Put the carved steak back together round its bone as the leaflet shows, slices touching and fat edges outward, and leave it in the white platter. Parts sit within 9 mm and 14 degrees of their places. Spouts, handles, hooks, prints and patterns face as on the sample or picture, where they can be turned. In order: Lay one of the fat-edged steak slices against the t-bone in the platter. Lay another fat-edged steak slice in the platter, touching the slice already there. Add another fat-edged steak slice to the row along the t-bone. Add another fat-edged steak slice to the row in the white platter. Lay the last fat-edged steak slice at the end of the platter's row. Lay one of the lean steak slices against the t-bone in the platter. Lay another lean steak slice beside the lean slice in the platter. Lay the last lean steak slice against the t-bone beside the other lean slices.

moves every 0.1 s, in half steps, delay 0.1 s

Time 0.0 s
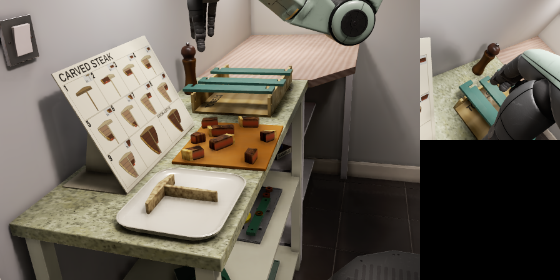C523 R488550531494600505490495599115t519487648i527625649m505626650r484626645e572540503

hold
Rm500498500
Ri497500500m500477498r500488501
Ri495500500m501448482r500451492
Ri493500499m502436455r502430465
Rm502454450r503441438
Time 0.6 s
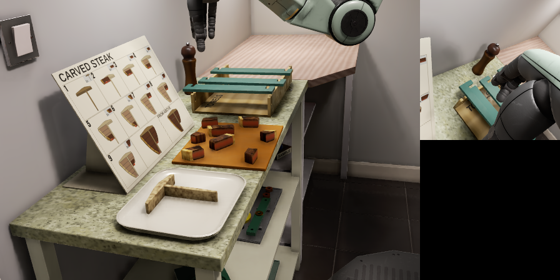C523 R488550531494600505490495599099t519487648i523624649m506585640r483591643e572540503

Rm502480465r504473445
Rm501496486
Rm500498492r500500491
Ri500501500m500500494
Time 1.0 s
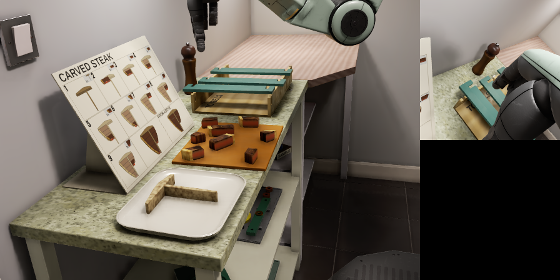C523 R488550531494600505490495599081t520487647i520621650m508553595r487549581e572540503

R496506486t500503501i500497500
R488514466499498504500t500507501i500494500
R498522442500494506500t500510501i500491500
R521530420499492510500t500511500i500490500
